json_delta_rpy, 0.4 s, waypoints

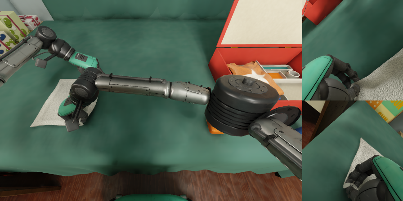R 480 259 26, 0 1 -100, 0 100 1, 0, tips 16 45 121, 23 58 125, 5 58 124, -10 43 56, -22 42 51. L 686 261 26, 0 -1 -100, 1 100 -1, 0, tips 19 -45 121, 25 -60 126, 5 -55 123, -10 -43 56, -22 -41 51. Base. Head 0 27. Camera 294 0 437, 56 0 -83, 0 -100 0

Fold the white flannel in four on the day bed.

{"right": {"position": {"x": -0.5, "y": -30.4, "z": 5.4}, "rotation": {"roll": -0.1, "pitch": 0.1, "yaw": 0.1}, "thumb": {"thumb_x": 4.0, "thumb_y": 24.0, "thumb_z": -12.0}, "index": {"index_x": -1.9, "index_y": -16.0, "index_z": -6.0}, "middle": {"middle_x": -0.2, "middle_y": -14.7, "middle_z": -6.9}, "ring": {"ring_x": 0.3, "ring_y": -0.4, "ring_z": 0.2}, "little": {"little_x": 0.5, "little_y": -0.2, "little_z": 0.2}}, "left": {"position": {"x": 0.5, "y": -30.3, "z": 6.5}, "rotation": {"roll": 0.0, "pitch": -0.1, "yaw": 0.0}, "thumb": {"thumb_x": 1.0, "thumb_y": -23.9, "thumb_z": -13.0}, "index": {"index_x": -4.2, "index_y": 18.8, "index_z": -7.1}, "middle": {"middle_x": 0.4, "middle_y": 11.8, "middle_z": -6.6}, "ring": {"ring_x": 0.3, "ring_y": 0.0, "ring_z": 0.0}, "little": {"little_x": 0.7, "little_y": 0.9, "little_z": 0.7}}, "base": {"forward": 0.0, "left": -0.1, "turn_left": 0.0}}
